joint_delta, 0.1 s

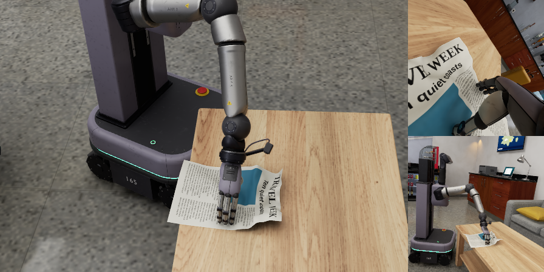R joints 112 -4 -34 88 -9 -12 70, 515 -407 440, -5 -4 -100, 37 -93 2, 81, tips 13 -9 103, 18 89 104, 3 90 105, -11 90 102. Torso joints 366. Camera 1108 -1379 1699, -42 61 -67, 85 53 -5

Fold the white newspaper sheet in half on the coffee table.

R515499501508498495495500t501504501i500500500m499500500r500500500
